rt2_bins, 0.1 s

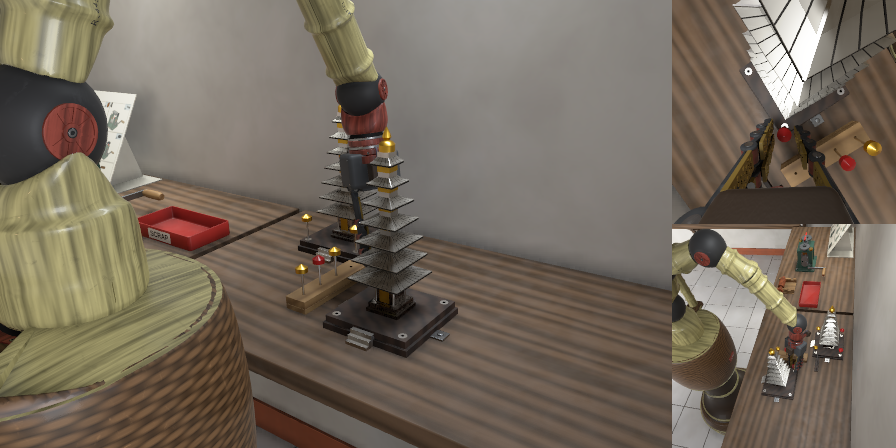R 559 -37 81, -8 -15 -98, -86 52 -1, 32. Base. Camera -257 -604 514, 73 59 -35, 61 -79 -5

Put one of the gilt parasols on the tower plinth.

0 128 128 132 128 128 128 194 128 128 128
